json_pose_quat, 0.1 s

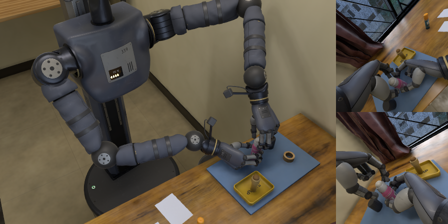R 571 239 54, 23 93 -30, 97 -24 0, 26, tips 16 25 124, 25 65 125, 7 66 125, -10 43 56, -22 41 51. L 568 243 102, 0 1 -100, -93 38 1, 36, tips 15 -21 124, 24 -72 126, 6 -72 125, -10 -40 66, -21 -39 60. Base. Camera 976 -410 914, -60 42 -67, 61 79 -5
{"right": {"position": [0.571, 0.239, 0.054], "rotation": [0.365, -0.636, -0.495, -0.466], "gripper": 0.026, "thumb": [0.016, 0.025, 0.124], "index": [0.025, 0.065, 0.125], "middle": [0.007, 0.066, 0.125], "ring": [-0.010, 0.043, 0.056], "little": [-0.022, 0.041, 0.051]}, "left": {"position": [0.568, 0.243, 0.102], "rotation": [0.000, -0.558, 0.830, 0.004], "gripper": 0.036, "thumb": [0.015, -0.021, 0.124], "index": [0.024, -0.072, 0.126], "middle": [0.006, -0.072, 0.125], "ring": [-0.010, -0.040, 0.066], "little": [-0.021, -0.039, 0.060]}, "base": [0.000, 0.000, 0.000]}

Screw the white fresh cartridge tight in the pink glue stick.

{"right": {"position": [0.571, 0.239, 0.050], "rotation": [0.365, -0.638, -0.494, -0.464], "gripper": 0.011, "thumb": [0.019, 0.060, 0.110], "index": [0.021, 0.045, 0.118], "middle": [0.006, 0.049, 0.118], "ring": [-0.011, 0.042, 0.056], "little": [-0.021, 0.041, 0.052]}, "left": {"position": [0.570, 0.243, 0.102], "rotation": [-0.001, -0.684, 0.729, 0.004], "little": [-0.021, -0.039, 0.059]}}
